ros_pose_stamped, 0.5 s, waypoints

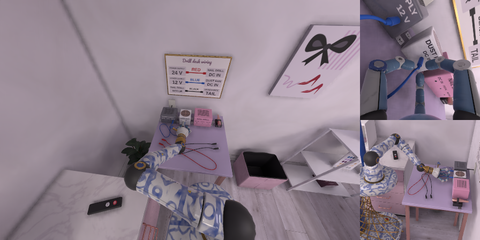R 652 164 45, 97 -8 -24, 5 -87 50, 25, tips 0 -20 132, 18 10 132, -18 10 133. Base. Head 4 46. Camera 21 156 743, 70 4 -72, 6 -100 0
pose: {position: {x: 0.6519, y: 0.1642, z: 0.0448}, orientation: {x: 0.766, y: 0.179, z: 0.589, w: 0.188}}
gripper: {position: 0.0246}
thumb: {thumb_x: 0.0000, thumb_y: -0.0203, thumb_z: 0.1322}
index: {index_x: 0.0177, index_y: 0.0100, index_z: 0.1324}
middle: {middle_x: -0.0176, middle_y: 0.0101, middle_z: 0.1327}
base: {forward: 0.0000, left: 0.0000, turn_left: 0.000}
head: {pan: 0.062, tilt: 0.799}

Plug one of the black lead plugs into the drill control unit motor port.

pose: {position: {x: 0.6149, y: 0.1410, z: 0.0677}, orientation: {x: 0.830, y: 0.118, z: 0.503, w: 0.211}}
gripper: {position: 0.0411}
thumb: {thumb_x: 0.0000, thumb_y: -0.0279, thumb_z: 0.1322}
index: {index_x: 0.0243, index_y: 0.0141, index_z: 0.1324}
middle: {middle_x: -0.0242, middle_y: 0.0141, middle_z: 0.1327}
